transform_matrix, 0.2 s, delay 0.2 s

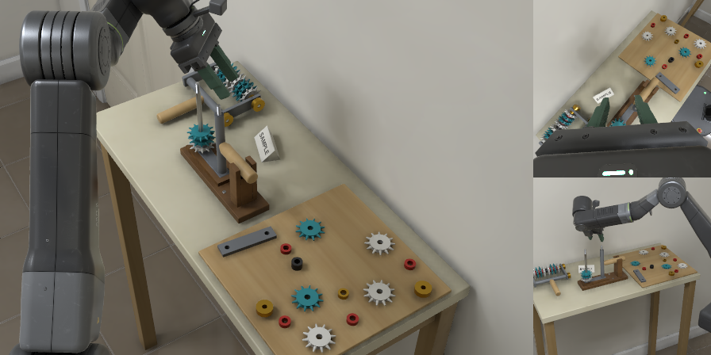R 677 219 223, 21 -50 -84, -92 -39 0, 46. Camera -207 -527 1102, 58 43 -70, 59 -80 0
matrix: 0.326 -0.922 0.210 0.677 -0.775 -0.388 -0.498 0.219 0.541 0.000 -0.841 0.223; gripper: 0.046

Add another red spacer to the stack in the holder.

matrix: 0.304 -0.932 0.198 0.674 -0.782 -0.363 -0.507 0.119 0.544 0.000 -0.839 0.226; gripper: 0.045
